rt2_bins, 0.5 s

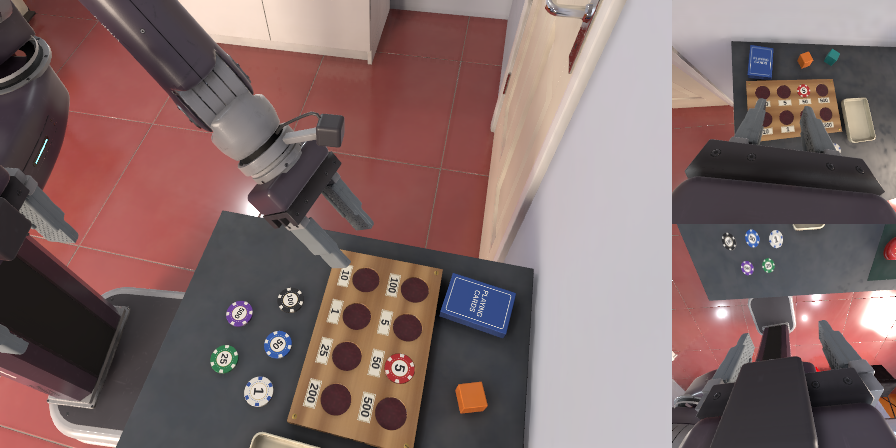R 315 -155 1100, 0 0 -100, 0 -100 0, 94. L 567 -10 965, 60 -27 -75, -37 -93 5, 49. Camera 626 -297 1466, -13 52 -85, 99 13 -7

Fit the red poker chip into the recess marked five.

0 128 128 128 128 128 128 0 140 98 115 127 115 136 121
